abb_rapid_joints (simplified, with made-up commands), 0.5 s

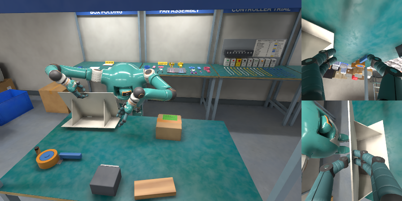R joints 124 98 -83 107 149 -93 52, 373 -240 270, -38 53 -76, 87 -6 -48, 0, tips 0 -5 144, 12 9 145, -12 10 145. L joints 94 52 -43 93 -83 79 72, 563 36 171, 5 -58 -82, 97 22 -9, 77, tips 0 48 146, 12 -47 147, -12 -46 147. Torso joints 374. Base. Camera 1424 246 765, -89 0 -46, 0 100 -1
T_ROB_R: MoveAbsJ [124.3,98.0,-82.7,107.1,149.2,-93.2,52.0], v10, fine, tool0;
T_ROB_R: g_MoveTo 0.0;
T_ROB_R: Set_thumb [0.0,-4.9,143.5];
T_ROB_R: Set_index [11.5,9.0,145.3];
T_ROB_R: Set_middle [-11.5,10.4,145.3];
T_ROB_L: MoveAbsJ [93.8,52.4,-42.5,92.6,-83.3,79.3,71.8], v10, fine, tool0;
T_ROB_L: g_MoveTo 76.6;
T_ROB_L: Set_thumb [0.0,47.6,145.6];
T_ROB_L: Set_index [11.5,-46.6,146.6];
T_ROB_L: Set_middle [-11.5,-45.7,146.7];
Set_torso [374.3];
Set_base [0.0,0.0,0.0];

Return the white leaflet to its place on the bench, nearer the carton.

T_ROB_R: MoveAbsJ [123.4,98.1,-82.8,107.6,148.8,-92.4,51.5], v20, fine, tool0;
T_ROB_R: Set_thumb [0.0,13.2,132.5];
T_ROB_R: Set_index [11.5,-6.3,138.3];
T_ROB_R: Set_middle [-11.5,-5.1,138.2];
T_ROB_L: g_MoveTo 76.4;
T_ROB_L: Set_thumb [0.0,47.8,145.8];
T_ROB_L: Set_middle [-11.5,-45.6,146.6];
Set_base [0.1,0.2,0.0];
